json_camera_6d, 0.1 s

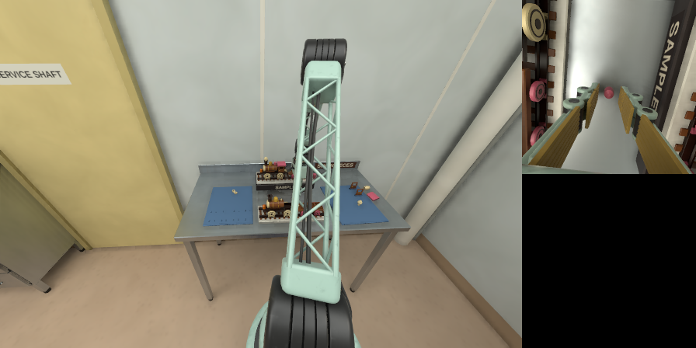R 232 129 1147, 0 83 56, -6 -56 82, 37. Base. Camera 1691, 0 -82 -57
{"arm": {"position": [0.232, 0.129, 1.147], "rotation": [-0.998, 0.034, -0.049, -0.059, -0.563, 0.824], "gripper": 0.037}, "base": [0.000, 0.000, 0.000]}

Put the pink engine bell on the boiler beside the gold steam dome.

{"arm": {"position": [0.232, 0.133, 1.151], "rotation": [-0.998, 0.035, -0.048, -0.059, -0.567, 0.821], "gripper": 0.037}, "base": [0.000, 0.000, 0.000]}
